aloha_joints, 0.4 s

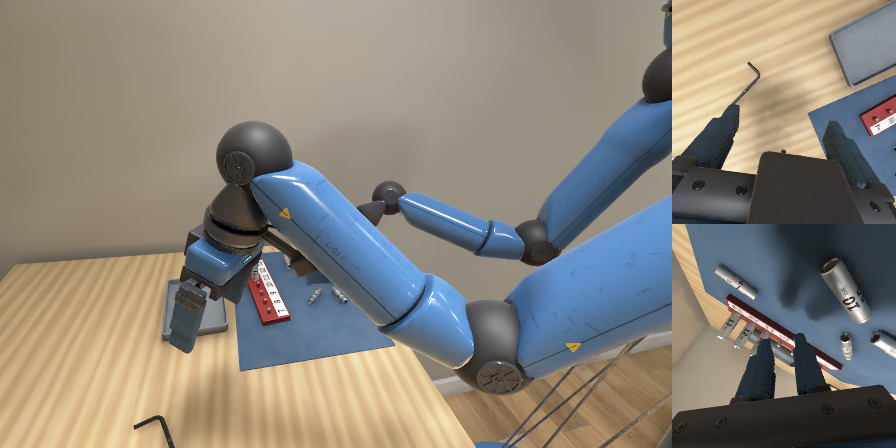R joints -10 16 89 26 -61 -80, 658 -24 53, 60 49 -63, -79 22 -57, 24. L joints 10 33 96 0 -111 -5, 637 314 154, 29 5 -96, 9 -100 -3, 94. Torso joints 621. Camera 363 607 470, 32 -85 -42, -92 -39 8
[0.174, 0.573, 1.669, 0.000, -1.942, -0.085, 1.00, -0.182, 0.281, 1.561, 0.446, -1.069, -1.398, 0.25, 0.621]

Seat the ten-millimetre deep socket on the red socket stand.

[0.174, 0.574, 1.669, 0.000, -1.942, -0.085, 1.00, -0.168, 0.326, 1.603, 0.354, -1.374, -1.506, 0.25, 0.621]
